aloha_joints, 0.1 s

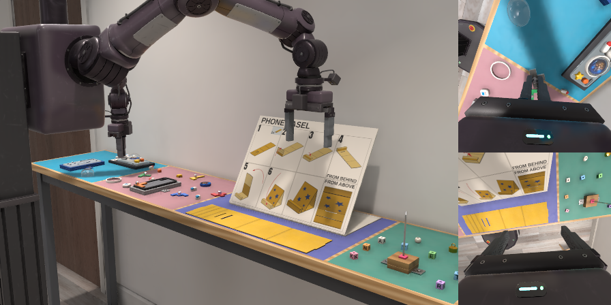R joints -25 126 4 82 -68 35 99, 447 -547 1059, 0 0 -100, 0 -100 0, 110. L joints 93 70 -110 100 -73 -2 62, 440 378 885, 0 0 -100, 84 54 0, 10. Torso joints 755. Base. Camera -514 -1349 1285, 64 74 -20, 75 -66 -1
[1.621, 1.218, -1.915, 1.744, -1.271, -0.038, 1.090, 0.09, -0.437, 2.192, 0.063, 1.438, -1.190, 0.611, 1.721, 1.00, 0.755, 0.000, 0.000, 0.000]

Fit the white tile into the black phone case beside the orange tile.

[1.621, 1.220, -1.915, 1.745, -1.271, -0.038, 1.089, 0.00, -0.434, 2.192, 0.062, 1.441, -1.191, 0.609, 1.721, 1.00, 0.755, 0.021, -0.055, 0.021]
